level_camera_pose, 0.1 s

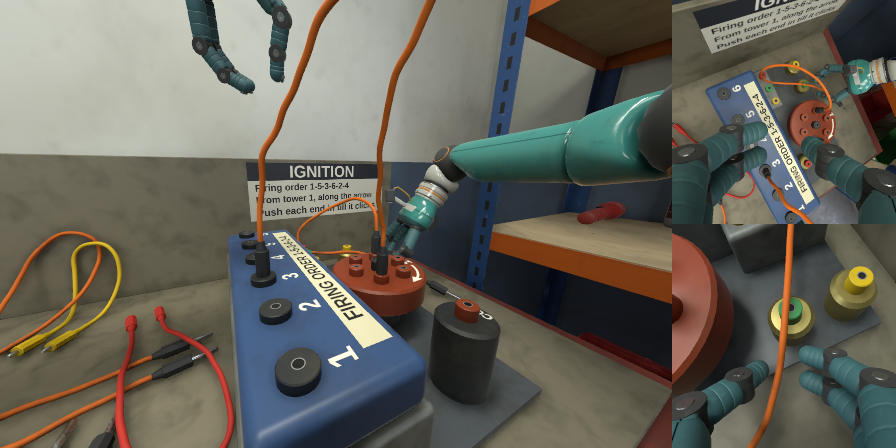R 107 185 446, -53 84 -7, -7 3 100, 24, tips 0 -21 145, 12 20 146, -12 20 146. L -99 -121 325, 26 91 33, 96 -25 -8, 27, tips 0 23 145, 12 -21 147, -12 -21 147. Base. Head -4 13. Camera 1072, 0 23 97, 100 0 0
R527546362447584493493503600024t500500500i500500500m500500500 L475470331526591533596475492027t500500500i500500500m500500500 B500500500 E500500

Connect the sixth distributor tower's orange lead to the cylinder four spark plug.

R531541361451587494498505600024 L475470331526591533597475492027
